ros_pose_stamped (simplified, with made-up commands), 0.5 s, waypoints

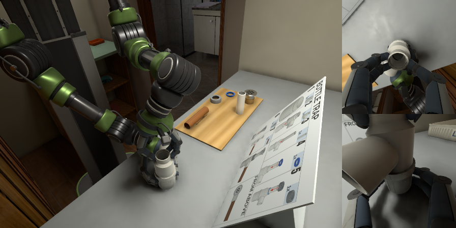R 528 106 26, 95 -11 -30, -12 -99 -1, 49, tips 0 -35 146, 12 31 145, -12 31 145. L 530 107 127, 0 1 -100, -29 -96 -1, 31, tips 0 24 144, 12 -27 147, -12 -22 145. Base. Camera 890 -50 544, -70 40 -59, 55 83 -10
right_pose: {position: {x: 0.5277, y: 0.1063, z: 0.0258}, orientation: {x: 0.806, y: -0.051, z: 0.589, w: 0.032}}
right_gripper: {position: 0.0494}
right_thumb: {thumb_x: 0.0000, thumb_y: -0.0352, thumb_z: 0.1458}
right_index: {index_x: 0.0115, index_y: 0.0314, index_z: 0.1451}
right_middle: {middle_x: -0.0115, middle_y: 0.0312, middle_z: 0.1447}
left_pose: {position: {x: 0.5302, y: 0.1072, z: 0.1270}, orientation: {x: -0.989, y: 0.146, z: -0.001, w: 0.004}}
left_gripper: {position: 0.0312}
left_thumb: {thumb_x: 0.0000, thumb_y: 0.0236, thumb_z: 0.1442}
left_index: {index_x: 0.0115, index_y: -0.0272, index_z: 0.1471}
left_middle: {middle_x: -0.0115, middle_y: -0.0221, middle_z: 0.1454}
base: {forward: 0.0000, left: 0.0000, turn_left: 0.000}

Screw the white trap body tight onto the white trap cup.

right_pose: {position: {x: 0.5272, y: 0.1071, z: 0.0249}, orientation: {x: 0.808, y: -0.038, z: 0.587, w: 0.026}}
right_gripper: {position: 0.0347}
right_thumb: {thumb_x: 0.0000, thumb_y: -0.0008, thumb_z: 0.1330}
right_index: {index_x: 0.0115, index_y: 0.0068, index_z: 0.1385}
right_middle: {middle_x: -0.0115, middle_y: 0.0076, middle_z: 0.1393}
left_pose: {position: {x: 0.5317, y: 0.1060, z: 0.1263}, orientation: {x: -0.985, y: 0.174, z: 0.002, w: 0.001}}
left_gripper: {position: 0.0161}
left_thumb: {thumb_x: 0.0000, thumb_y: -0.0058, thumb_z: 0.1300}
left_index: {index_x: 0.0115, index_y: 0.0027, index_z: 0.1359}
left_middle: {middle_x: -0.0115, middle_y: -0.0009, middle_z: 0.1384}
base: {forward: -0.0005, left: -0.0002, turn_left: 0.000}
